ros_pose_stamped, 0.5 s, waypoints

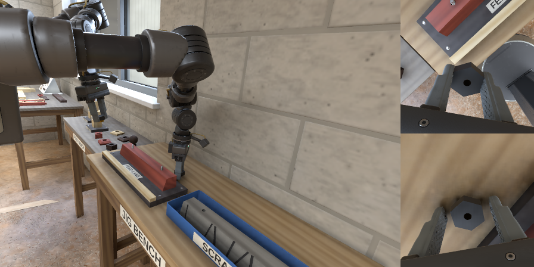R 564 -158 16, 0 0 -100, -69 -72 0, 54. L 362 85 182, 19 -8 -98, -80 -59 -11, 34. Camera 130 -748 392, 63 72 -29, 77 -63 9
right_pose: {position: {x: 0.5642, y: -0.1578, z: 0.0157}, orientation: {x: -0.927, y: 0.374, z: 0.001, w: 0.000}}
right_gripper: {position: 0.0542}
left_pose: {position: {x: 0.3617, y: 0.0852, z: 0.1822}, orientation: {x: -0.885, y: 0.454, z: -0.103, w: 0.007}}
left_gripper: {position: 0.0336}

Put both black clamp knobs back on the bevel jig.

right_pose: {position: {x: 0.5640, y: -0.1580, z: 0.0163}, orientation: {x: -0.927, y: 0.374, z: 0.001, w: 0.001}}
right_gripper: {position: 0.0160}
left_pose: {position: {x: 0.3615, y: 0.0851, z: 0.1824}, orientation: {x: -0.885, y: 0.454, z: -0.103, w: 0.007}}
left_gripper: {position: 0.0244}
